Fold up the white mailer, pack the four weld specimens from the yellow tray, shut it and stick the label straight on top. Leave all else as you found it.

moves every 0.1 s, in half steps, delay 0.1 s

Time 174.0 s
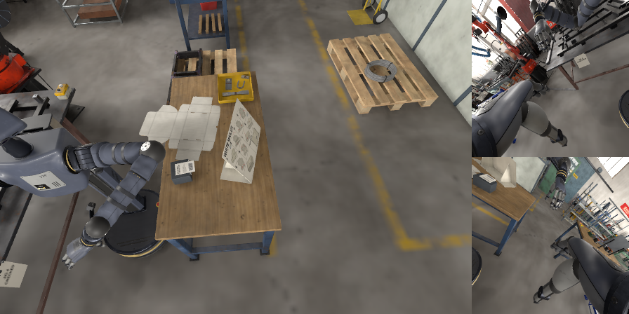C558 R241738273517598498598483490096t515488623i521606624m504606625r487607622l472604602e173754309 L335738287484599493590517540096t515512623i521394624m504394625r487393622l472396602e407688365

L502498502 B508499467
B506499474
B504499482
R502500502 L502500504 B503499489
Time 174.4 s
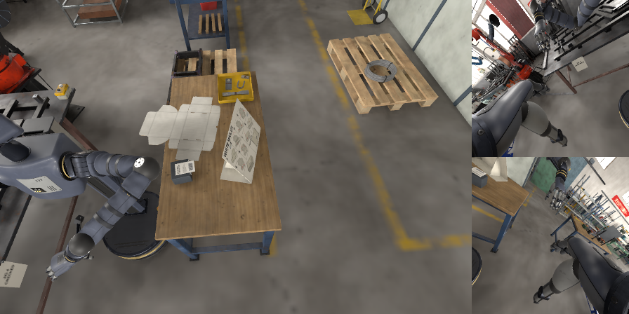C558 R232738272517598497597483482096t515488623i521606624m504606625r487607622l472604602e167754314 L327738280484599494593517533096t515512623i521394624m504394625r487393622l472396602e405688351

B502499496
B508499499
B519499500
B532500503
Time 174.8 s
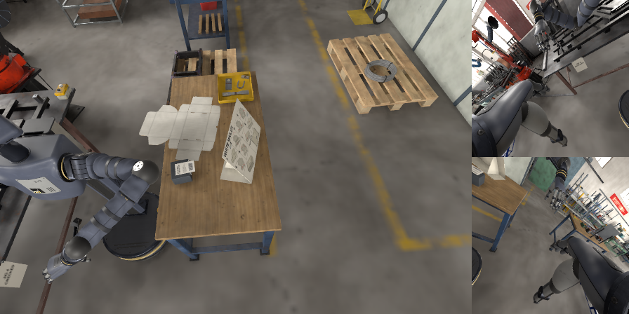C558 R231737270517598496596483480096t515488623i521606624m504606625r487607622l472604602e166754312 L326737276484598494593518531096t515512623i521394624m504394625r487393622l472396602e405688345

B542500506
B551500505
L503502494 B557500504
B561500504
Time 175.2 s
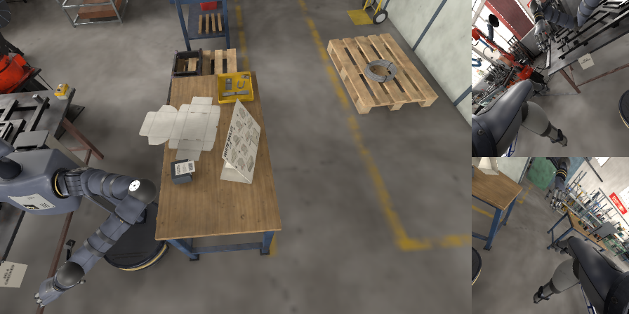C558 R232738251517598496597483480096t515488623i521606624m504606625r487607622l472604602e167754296 L327738257484598494593517531096t515512623i521394624m504394625r487393622l472396602e406688330

B563501504
B563501504
B560501502
B554501501
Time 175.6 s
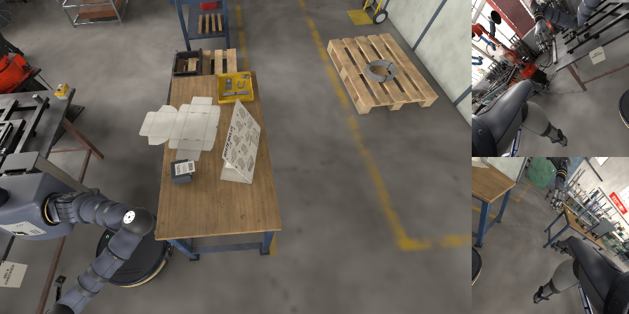C558 R235738219517598497597483481096t515488623i521606624m504606625r487607622l472604602e170754262 L330738226484598494593517532096t515512623i521394624m504394625r487393622l472396602e408688297

B545501501
B536501500
B525501499
B513501498
